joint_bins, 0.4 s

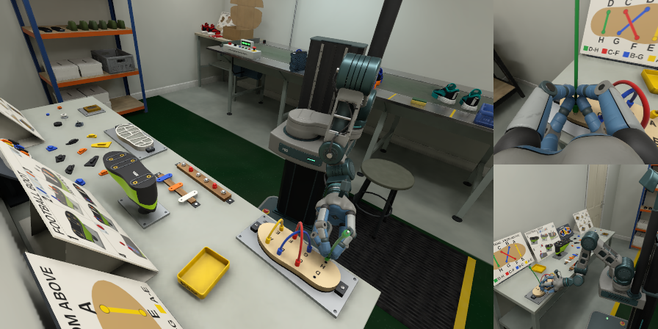R joints -101 97 49 130 -31 -68 102, 540 286 84, 92 26 -31, -2 -74 -68, 10, tips 0 -14 157, 15 0 157, 0 15 157, -15 0 157. Torso joints 583. Base. Camera 1020 302 609, -71 -42 -57, -54 84 7

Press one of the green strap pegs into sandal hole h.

126 130 133 123 127 128 127 0 128 128 128 128 128 128 128 128 128 128 128 128 128 128 128 128
